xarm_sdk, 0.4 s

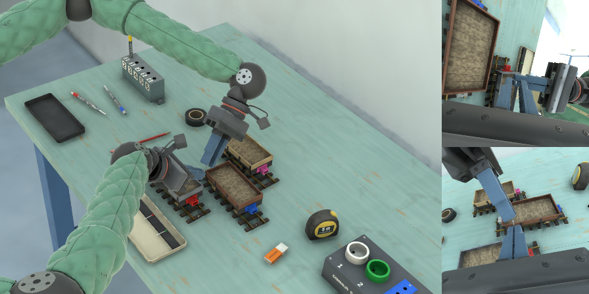R 762 312 100, 62 53 -57, 65 -76 0, 1. L 784 337 122, -35 -64 -68, -54 -46 71, 14. Camera 864 -788 1144, -4 75 -66, 99 9 5
right.set_servo_cartesian([762.2, 312.1, 100.5, 179.9, -55.2, 40.6])
right.set_gripper_position(6)
left.set_servo_cartesian([783.8, 337.1, 121.9, 134.1, -10.5, -38.7])
left.set_gripper_position(110)

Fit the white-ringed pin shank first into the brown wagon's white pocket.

right.set_servo_cartesian([762.3, 312.1, 100.3, 179.9, -55.2, 40.7])
right.set_gripper_position(0)
left.set_servo_cartesian([783.2, 336.7, 122.0, 134.3, -10.8, -38.7])
left.set_gripper_position(2)
